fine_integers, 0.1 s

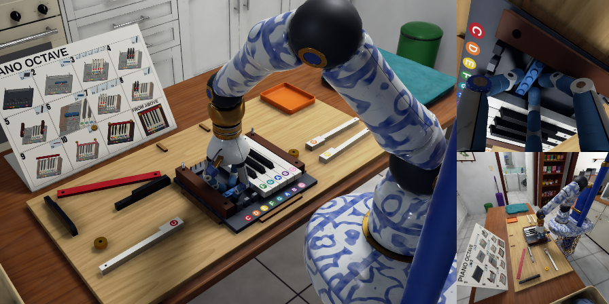R 403 154 49, 0 -2 -100, 100 -1 0, 20, tips 0 -22 147, 11 11 143, -14 10 145. Base. Camera -248 689 765, 62 -51 -59, -64 -76 -2
40279,15364,4867,22254,22014,-283,2022,0,-2166,14657,1079,1096,14322,-1375,1049,14457,0,0,0

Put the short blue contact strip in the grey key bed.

40280,15375,5344,22236,22039,-315,2942,0,-2169,14653,1979,1196,14622,-1972,1207,14617,5,-15,1
